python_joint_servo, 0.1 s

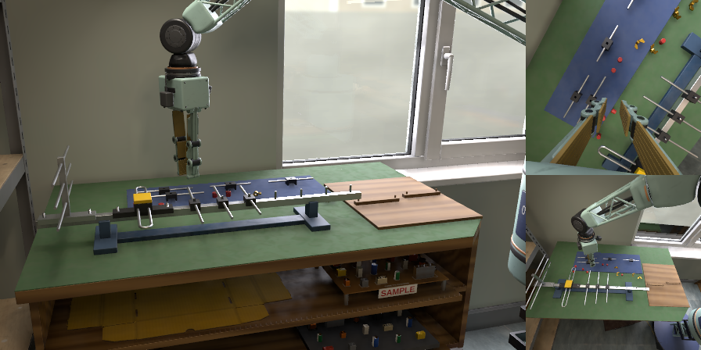R joints 23 57 70 0 53 132, 921 -375 916, -1 1 -100, -43 90 1, 34. Torso joints 157. Base. Camera 1046 933 1293, -23 -93 -29, -97 24 0
arm.servo_j([0.399, 0.993, 1.228, 0.002, 0.933, 2.300])
arm.gripper.move(0.034)
torso.move(0.157)
base.move(0.000, 0.000, 0.000)

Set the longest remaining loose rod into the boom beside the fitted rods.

arm.servo_j([0.407, 1.019, 1.186, -0.003, 0.933, 2.383])
